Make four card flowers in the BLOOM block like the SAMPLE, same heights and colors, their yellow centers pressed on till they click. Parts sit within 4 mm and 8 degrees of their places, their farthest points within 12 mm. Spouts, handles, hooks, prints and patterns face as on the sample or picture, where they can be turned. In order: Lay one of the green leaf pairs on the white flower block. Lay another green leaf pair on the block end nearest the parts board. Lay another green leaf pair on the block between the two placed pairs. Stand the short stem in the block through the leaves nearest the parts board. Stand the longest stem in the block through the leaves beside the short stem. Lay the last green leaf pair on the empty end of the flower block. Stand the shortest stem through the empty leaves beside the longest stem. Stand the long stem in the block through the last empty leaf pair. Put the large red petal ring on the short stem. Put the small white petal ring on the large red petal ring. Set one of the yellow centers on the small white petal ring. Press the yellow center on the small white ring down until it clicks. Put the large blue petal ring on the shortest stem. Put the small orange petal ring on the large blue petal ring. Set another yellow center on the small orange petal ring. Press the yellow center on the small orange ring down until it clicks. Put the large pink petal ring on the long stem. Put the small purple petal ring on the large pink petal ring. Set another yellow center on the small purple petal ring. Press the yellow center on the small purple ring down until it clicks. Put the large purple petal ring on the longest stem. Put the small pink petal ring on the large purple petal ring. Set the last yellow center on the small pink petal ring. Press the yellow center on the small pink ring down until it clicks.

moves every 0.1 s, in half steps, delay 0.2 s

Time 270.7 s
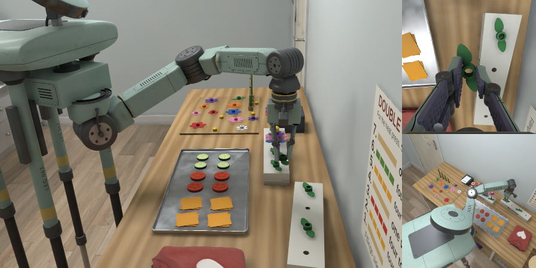C522 R550620493499600500598501478019e493572561

R508586498
R503562501
R501532502
hold
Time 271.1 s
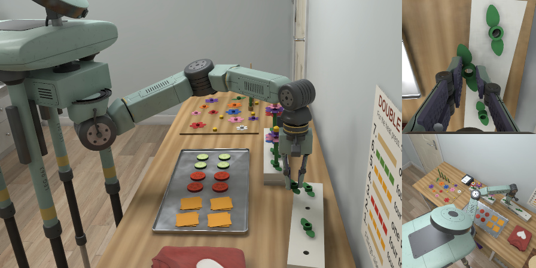C522 R555639489500600500598500479019e497581558

hold
hold
R509500484
R519500464
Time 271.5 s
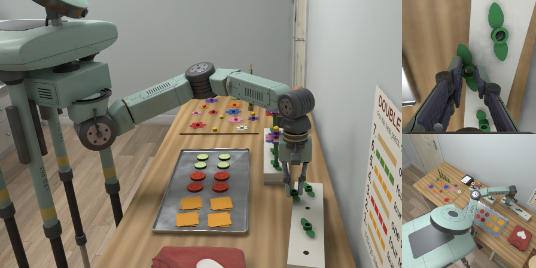C522 R555643489500600500598500479019e498583558

R526504452
R527508449
R522514461
R514518476
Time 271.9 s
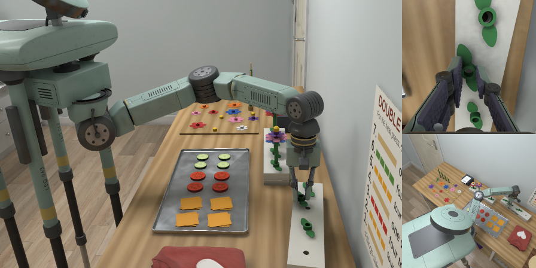C522 R560644480499600500598501479019e501585548

R506514490
hold
R500500500
R500500500500500500513
